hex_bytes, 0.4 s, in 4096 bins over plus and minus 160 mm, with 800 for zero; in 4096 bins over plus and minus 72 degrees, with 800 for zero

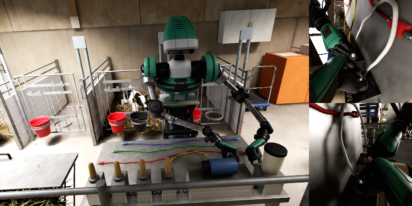R 380 719 743, 2 65 -76, 100 0 2, 1, tips 15 35 125, 16 57 126, 6 44 74, -10 40 66, -21 39 60. L 507 717 746, 1 64 -76, 100 0 2, 2, tips 16 -33 125, 16 -57 126, 7 -43 74, -10 -40 66, -21 -39 59. Base. Camera 771, -2 41 91, 100 5 0

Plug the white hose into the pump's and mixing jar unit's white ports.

76C7CC894800800800FFF82B96775E83F6C775B8088017CE8018007D08078067CB77E806876800800800FFF7FF79C7ED80782D7F08017FE7E78007F37E57FC7F27E37F7800803
